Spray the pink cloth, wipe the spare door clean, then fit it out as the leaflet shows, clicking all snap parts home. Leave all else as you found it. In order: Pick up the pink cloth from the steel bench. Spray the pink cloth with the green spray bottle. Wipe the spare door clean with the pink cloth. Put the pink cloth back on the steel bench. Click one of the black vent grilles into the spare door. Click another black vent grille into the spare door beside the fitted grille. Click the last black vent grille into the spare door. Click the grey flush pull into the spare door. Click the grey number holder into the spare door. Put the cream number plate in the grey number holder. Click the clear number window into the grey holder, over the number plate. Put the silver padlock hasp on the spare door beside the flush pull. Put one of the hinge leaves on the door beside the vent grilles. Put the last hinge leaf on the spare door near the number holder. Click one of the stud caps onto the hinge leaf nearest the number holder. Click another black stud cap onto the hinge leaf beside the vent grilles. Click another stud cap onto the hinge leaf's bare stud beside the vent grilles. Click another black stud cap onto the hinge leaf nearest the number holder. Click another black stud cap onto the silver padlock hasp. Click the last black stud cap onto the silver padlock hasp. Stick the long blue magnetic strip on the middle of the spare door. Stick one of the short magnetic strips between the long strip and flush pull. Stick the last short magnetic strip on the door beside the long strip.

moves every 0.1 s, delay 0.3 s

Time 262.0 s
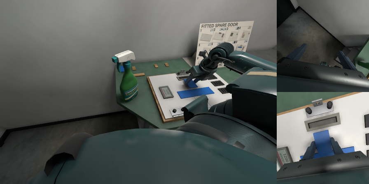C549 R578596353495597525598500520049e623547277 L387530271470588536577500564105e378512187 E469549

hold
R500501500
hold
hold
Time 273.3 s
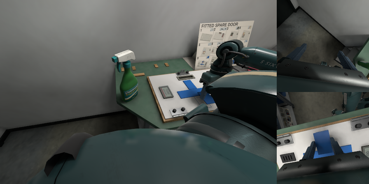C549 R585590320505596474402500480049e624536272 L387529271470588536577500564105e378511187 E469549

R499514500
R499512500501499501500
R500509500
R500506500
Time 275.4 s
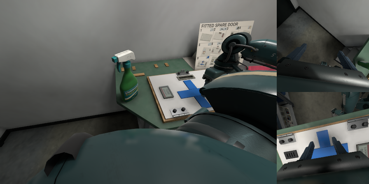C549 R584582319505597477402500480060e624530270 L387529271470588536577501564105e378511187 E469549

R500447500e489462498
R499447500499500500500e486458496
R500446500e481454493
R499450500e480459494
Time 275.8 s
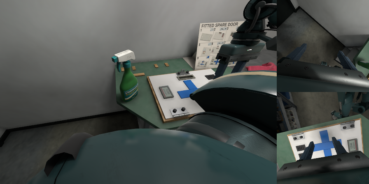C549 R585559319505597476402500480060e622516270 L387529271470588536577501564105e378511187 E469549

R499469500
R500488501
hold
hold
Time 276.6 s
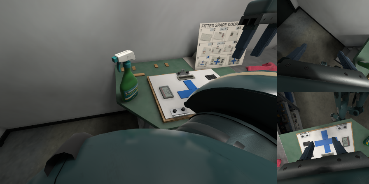C549 R584536319505597475402500480060e614497267 L387529271470588536577500564105e378511187 E469549

hold
hold
hold
hold
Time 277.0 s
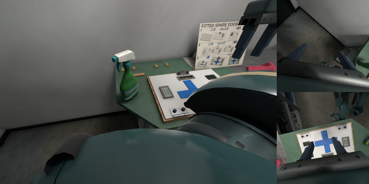C549 R584536319505597475402500480060e614497267 L387529271470588536577500564105e378511187 E469549

hold
hold
hold
hold
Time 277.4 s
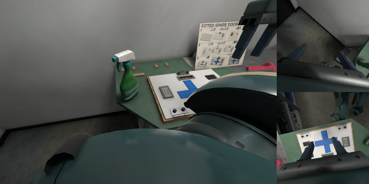C549 R584536319505597475402500480060e614497267 L387529271470588536577500564105e378511187 E469549

done
